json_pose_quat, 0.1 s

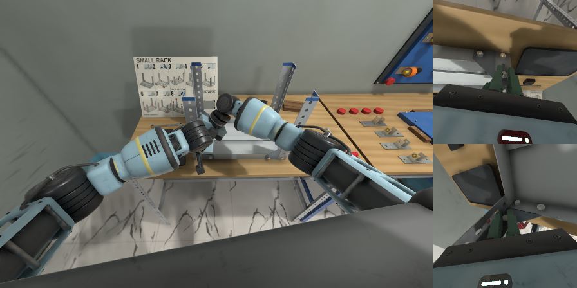R 577 -13 80, -13 62 -78, -13 -79 -60, 12. L 545 -2 75, 46 6 -89, 17 98 15, 12. Base. Head -10 49. Camera 140 -14 577, 65 -11 -75, -17 -99 0
{"right": {"position": [0.577, -0.013, 0.080], "rotation": [0.323, -0.941, 0.041, 0.085], "gripper": 0.012}, "left": {"position": [0.545, -0.002, 0.075], "rotation": [0.230, 0.098, 0.967, 0.052], "gripper": 0.012}, "base": [0.000, 0.000, 0.000], "head": [-0.172, 0.850]}

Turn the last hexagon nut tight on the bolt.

{"right": {"position": [0.577, -0.011, 0.081], "rotation": [0.327, -0.940, 0.043, 0.084], "gripper": 0.000}, "left": {"position": [0.544, -0.002, 0.075], "rotation": [0.235, 0.116, 0.958, 0.118], "gripper": 0.000}, "head": [-0.175, 0.850]}
